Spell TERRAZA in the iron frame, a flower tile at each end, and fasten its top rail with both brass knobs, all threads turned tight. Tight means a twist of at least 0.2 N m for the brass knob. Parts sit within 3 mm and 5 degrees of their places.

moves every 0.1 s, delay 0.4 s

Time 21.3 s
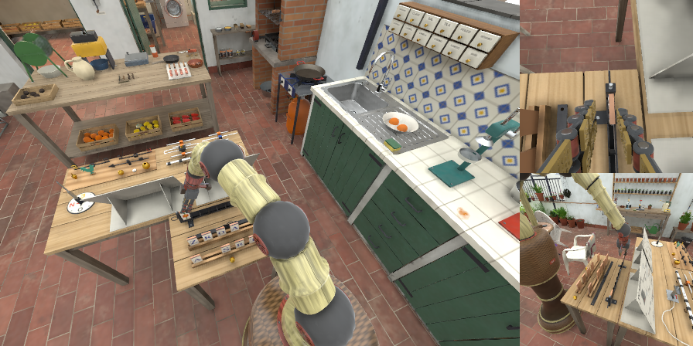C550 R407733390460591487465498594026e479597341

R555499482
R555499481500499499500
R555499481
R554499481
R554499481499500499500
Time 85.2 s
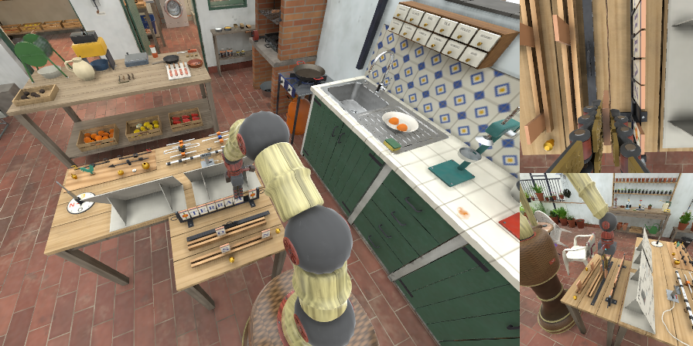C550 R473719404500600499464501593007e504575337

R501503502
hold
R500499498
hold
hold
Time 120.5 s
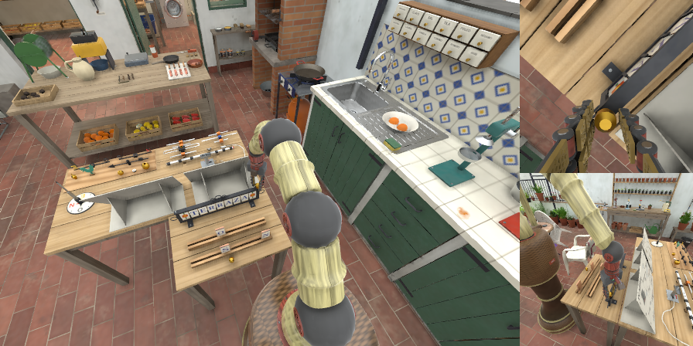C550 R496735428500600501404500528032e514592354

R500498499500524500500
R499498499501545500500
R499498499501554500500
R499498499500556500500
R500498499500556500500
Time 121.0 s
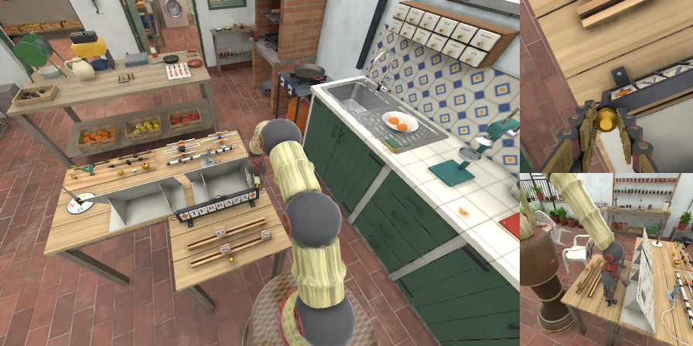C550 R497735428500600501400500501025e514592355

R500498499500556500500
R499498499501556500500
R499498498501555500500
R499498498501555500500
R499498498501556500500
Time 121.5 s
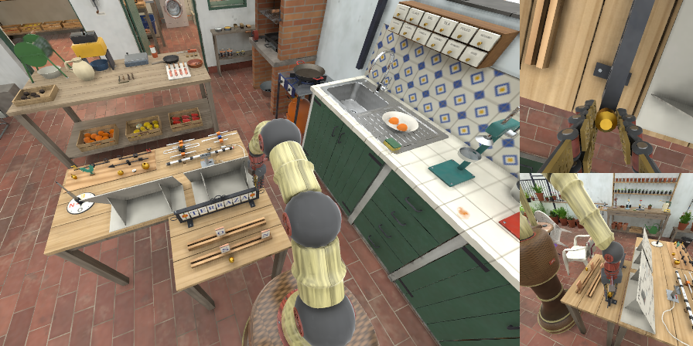C550 R496735428500600501442499582025e514592355

R499498498501556500500
R499498498501556500500
R499498498501556500500
R499498498501556500500
R499498498501556500500
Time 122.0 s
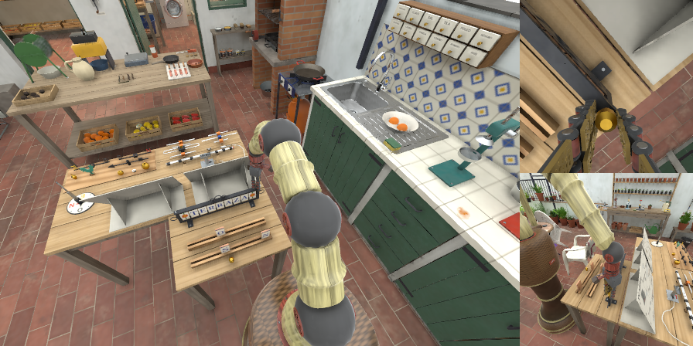C550 R496735428500600501542499591025e514592354

R499497498501555500500
R499497499501555500500
R499497499500556500500
R499497499500556500500
R499497499500556500500
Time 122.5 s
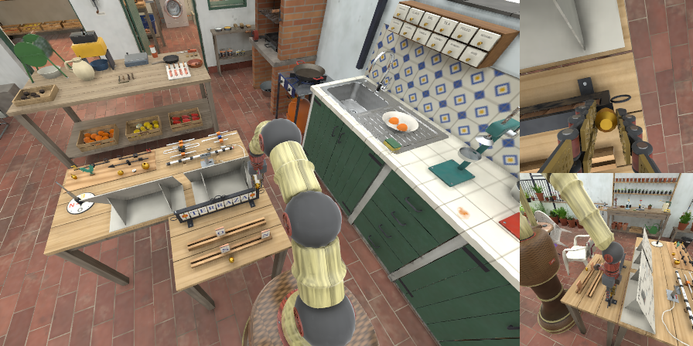C550 R496735428500600501600500509025e514592355

R499497499500556500500
R499497499500556499500
R499497499500556499500
R499497499501556500500
R499497499501555500500
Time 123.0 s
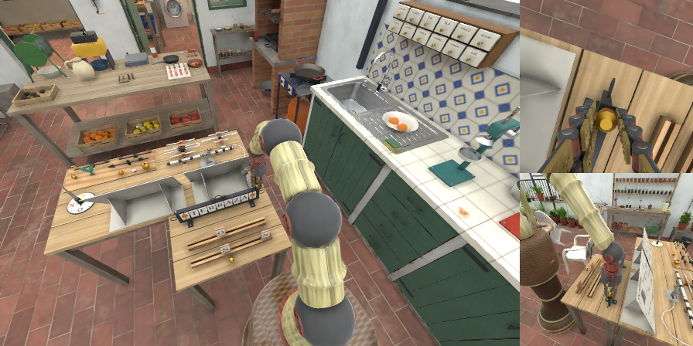C550 R497735428500600501558501419025e514592355

R499497499501555500500
R499497499501556500500
R499497499501552500500
R499497499501533500500
hold
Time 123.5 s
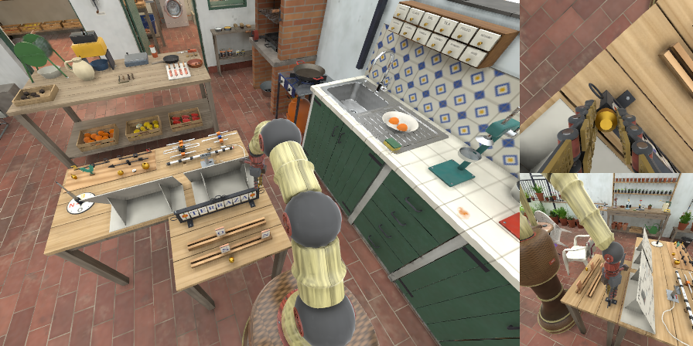C550 R497735428500600501459501409025e514592355

hold
hold
R499497499501501500510
R499497499501501500507
hold
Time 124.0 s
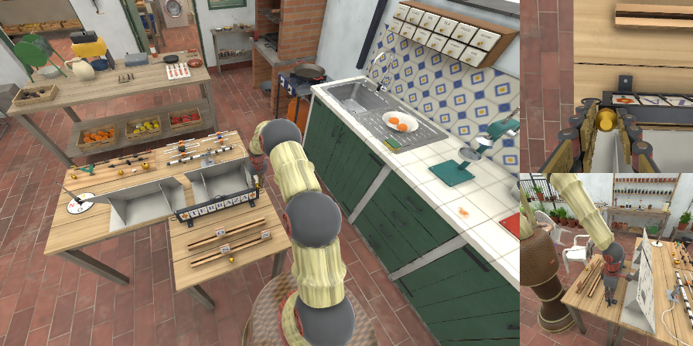C550 R496736428500600501410500457025e514592355

R499497499500495499500
R499497499500475499500
R500498498500455500500
R501499497500446500500
R501498498500444500500
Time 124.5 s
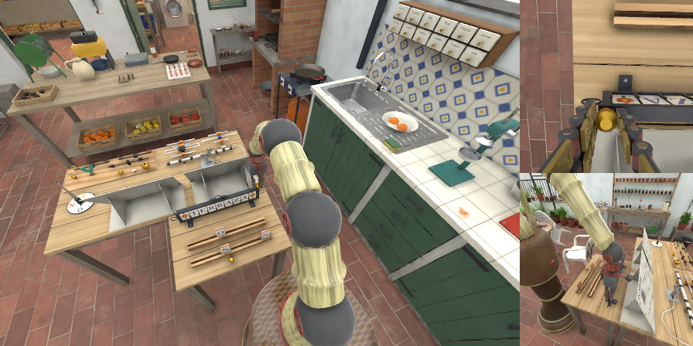C550 R496736428500600501409500458025e514592355

R500498499500444500500
R500498499500444500500
R500498499500444500500
R500498499499445500500
R500498499499445500500
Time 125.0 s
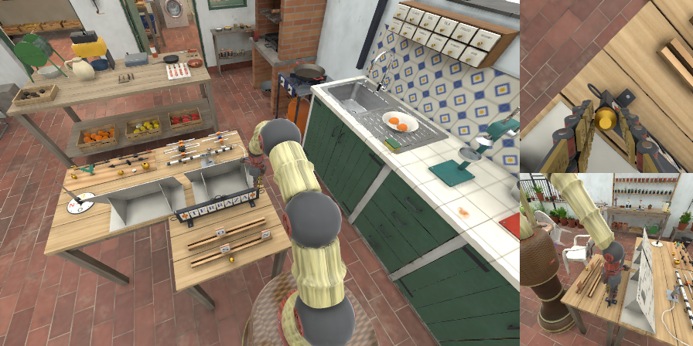C550 R496735428500600501473501404032e514592355

R501498499500444500500
R501499499500444500500
R500499499500444500500
R500498499499445500500
R500498498499445500500
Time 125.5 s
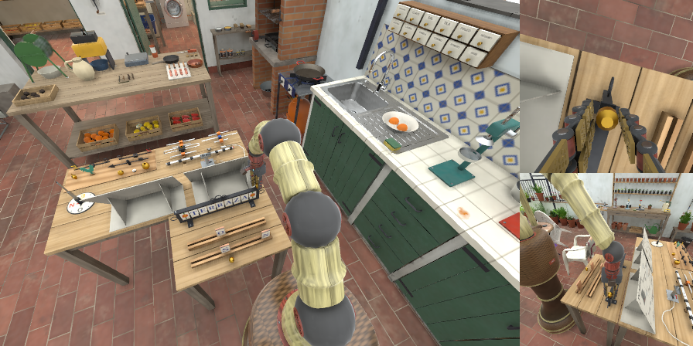C550 R496735428500600501570500428032e514592355

R500498499500444500500
R500498499500444500500
R500498499500444500500
R500498498500444500500
R501499498500445500500
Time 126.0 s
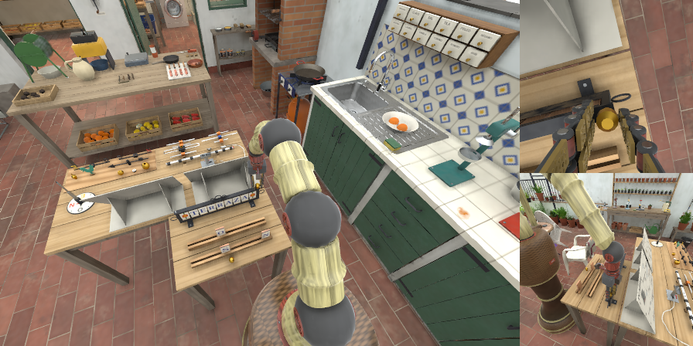C550 R496735428500600501597500524032e514592355

R500498499500445500500
R500498499500444500500
R500498499500444500500
R500499499500444500500
R500498499500444500500
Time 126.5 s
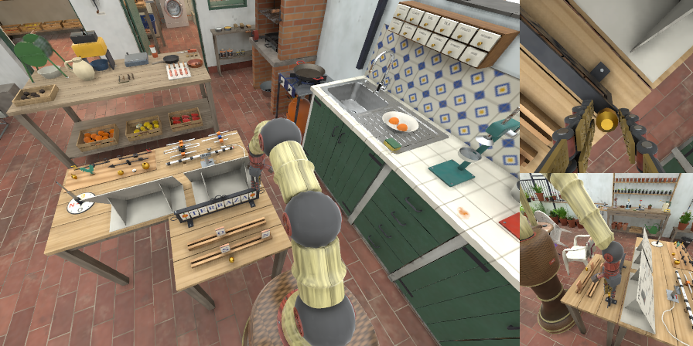C550 R497735428500600501528499596032e514592355

R500498499500445500500
R500498498500445500500
R500498498500444500500
R500498499500448500468
R500499499500467500500
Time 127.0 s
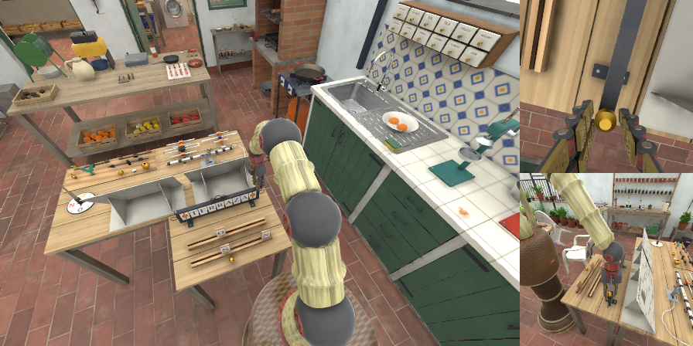C550 R496735428500600501431499572032e514592355

R501499499500487500500
hold
R500498498500505500500
R500498498500525500500
R499499498500545500500
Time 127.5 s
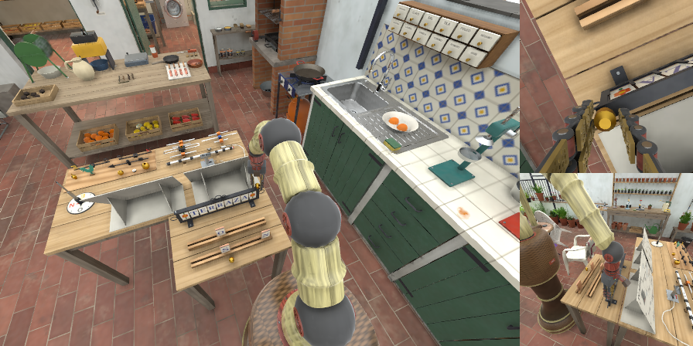C550 R496735428500600501400500499032e514592355

R499499499500554500500
R499498499500555500500
R499498499501556500500
R499498498501556500500
R499498498500556500500
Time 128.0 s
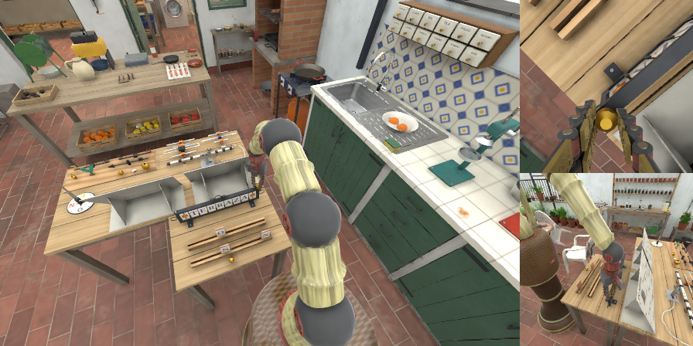C550 R496735428500600501409499542025e514592355

R499498498500556500500
R499498498500555500500
R499498498500555500500
R499498498501556500500
R499498498501556500500
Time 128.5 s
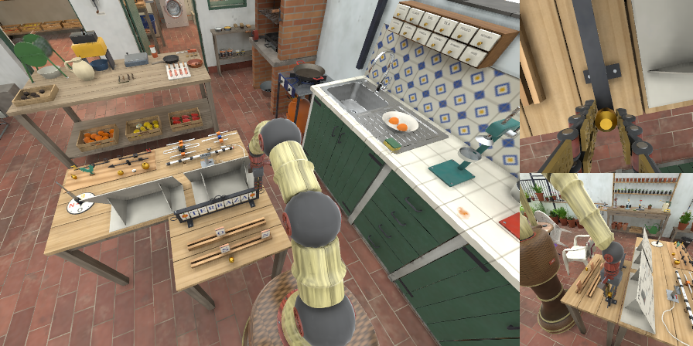C550 R496735428500600501491499600025e514592355

R499498498501556500500
R499498498501556500500
R499498499501556500500
R499498499500556500500
R499498499500556500500
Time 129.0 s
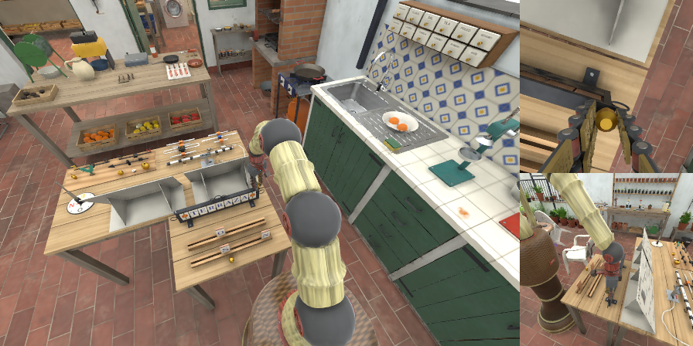C550 R496735428500600501581500558025e514592355

R499498499501555500500
R499498499501555500500
R499498499500556500500
R499498499500556500500
R499498499501556500500
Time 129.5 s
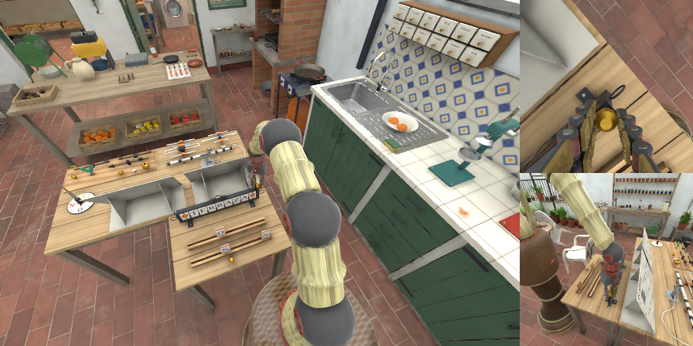C550 R497735428500600501591501459025e514592355

R499498499501556500500
R499498499500556500500
R499498499501556500500
R499498499501556500500
R499498499501555500500
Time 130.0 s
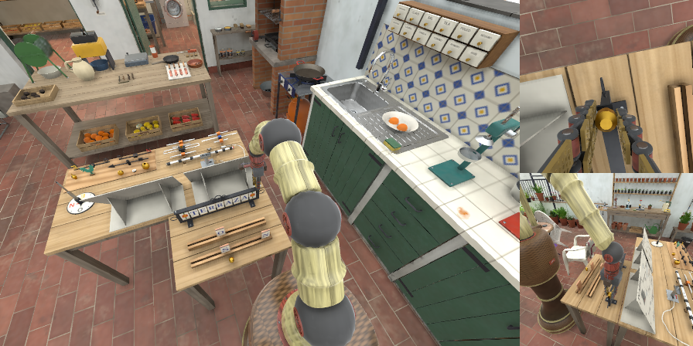C550 R496736428500600501510501401025e514592355

R499498499501552500500
R499498499501533500500
hold
hold
R499498499500500500500
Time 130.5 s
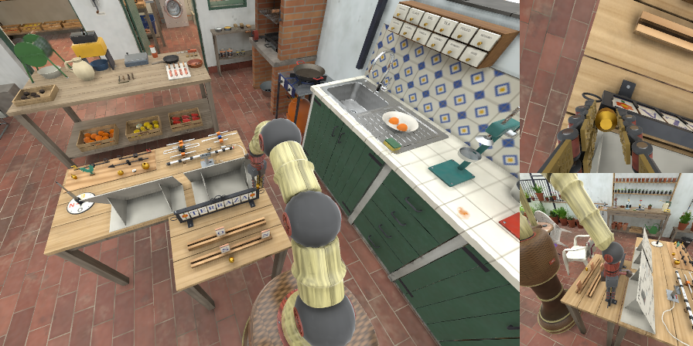C550 R496736428500600501420500440025e514592355

hold
hold
R499498499500499500510
R499498499500499500507
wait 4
R501498498500496500500
R501498498500478500500
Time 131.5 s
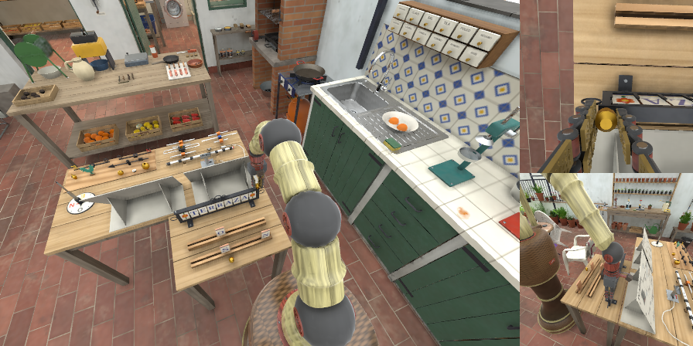C550 R496736428500600501410500457025e514592355

R501498499500459500500
R500498499500450500500
R500498499500448500500
R500498498500447500500
R500498499500447500500
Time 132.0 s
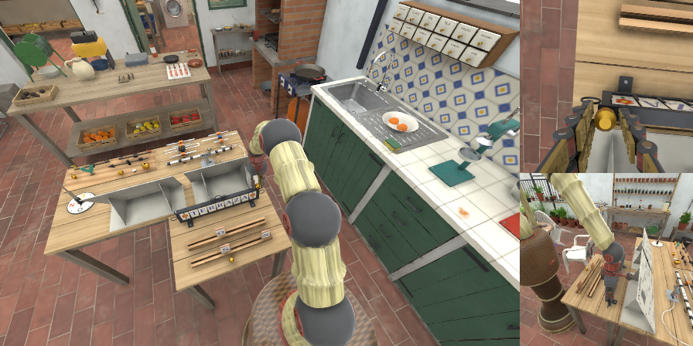C550 R497736428500600501416500445032e514592355

R500498499500448500500
R500498499500448500500
R500498498500448500500
R500498498500448500500
R501498499500447500500
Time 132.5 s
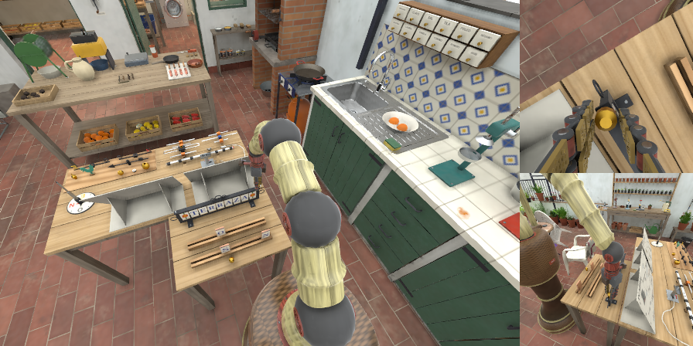C550 R496735428500600501498501400032e514592355

R501498499500447500500
R500498499500448500500
R500498499499448500500
R500498499499448500500
R500499499500448500500
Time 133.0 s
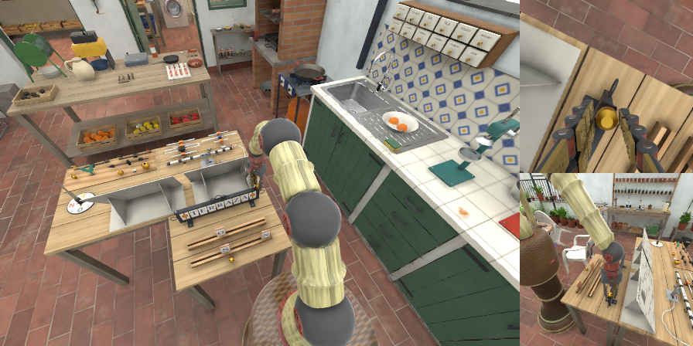C550 R496735428500600501582501442032e514592355

R500499498500447500500
R500498498500451500500
R500498499500470500500
R500498499500489500500
hold
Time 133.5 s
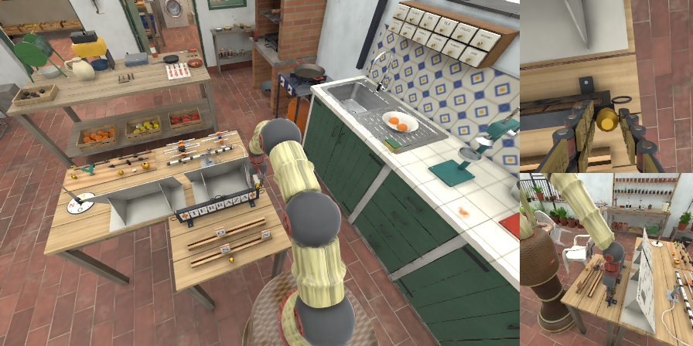C550 R496735428500600501593500536032e514592355

R500498499501500500468
R501499499
hold
hold
hold
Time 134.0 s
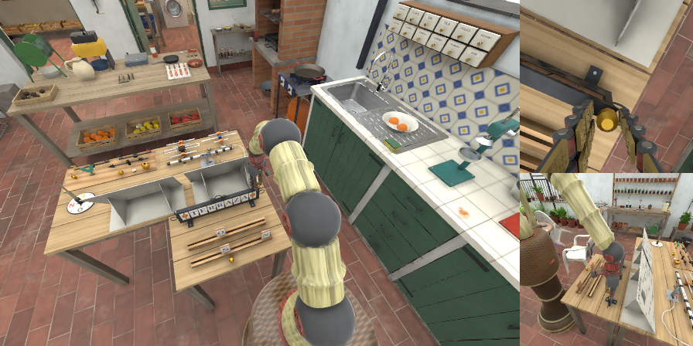C550 R496735428500600501567500575032e514592355

hold
hold
hold
hold
hold
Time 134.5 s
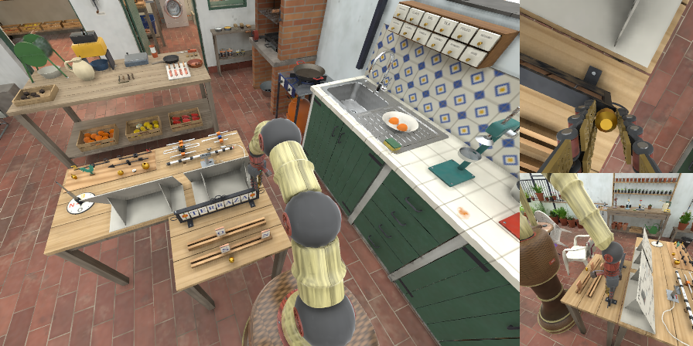C550 R497736428500600502567499574025e514592355

R499498498500504500500
R499498498500521500500
R499498498500540500500
R499498498500550500500
R499498498500552500500
R499498498500552500500
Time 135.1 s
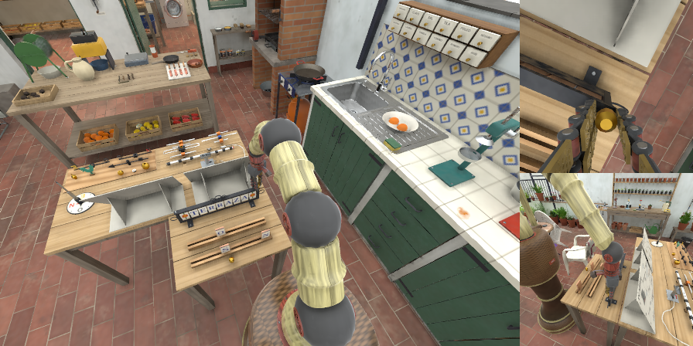C550 R497736428500600502568499573025e514592355

R499498498500552500500
R499498498500552500500
R499498498501552500500
R499498498501553500500
R499498498501553500500
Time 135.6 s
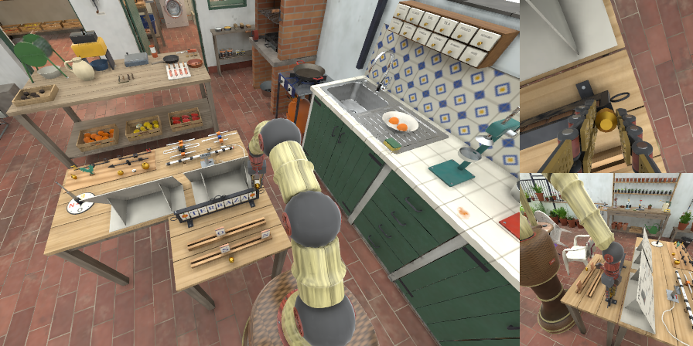C550 R496736428500600501600500496025e514592355

R499498498500552500500
R499498499500552500500
R499498499501553500500
R499498499501550500500
R499498499500531500500
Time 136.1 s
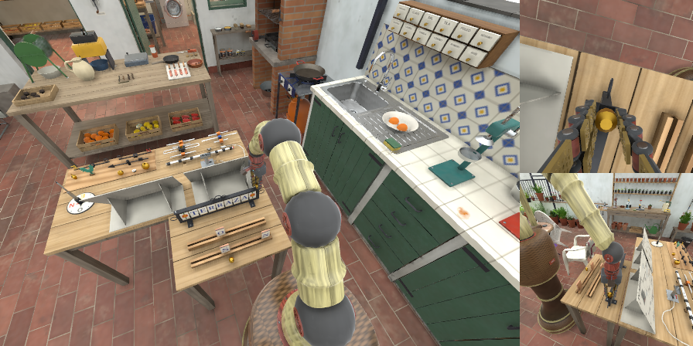C550 R497736428500600501553501415025e514592355

R499498499500512501500
hold
hold
R499498499500500500517
hold
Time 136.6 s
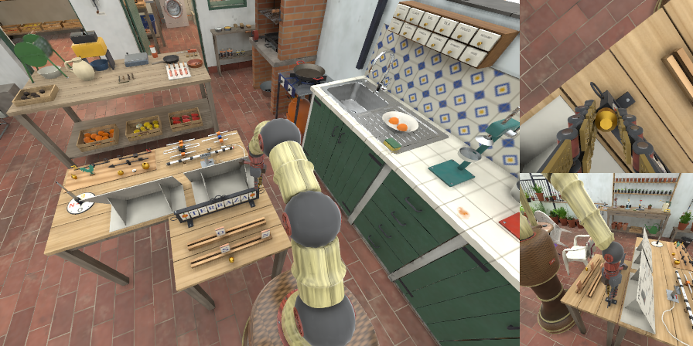C550 R496736428500600501474501404025e514592355

hold
hold
hold
hold
hold
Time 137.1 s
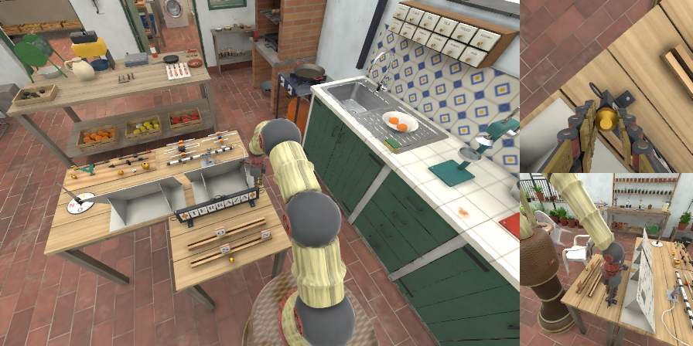C550 R496736428500600501471501404027e514592355

hold
R499479495
R497462488500498500500
R492467475501483500500
R487487459500468500500
R483497452499461500500
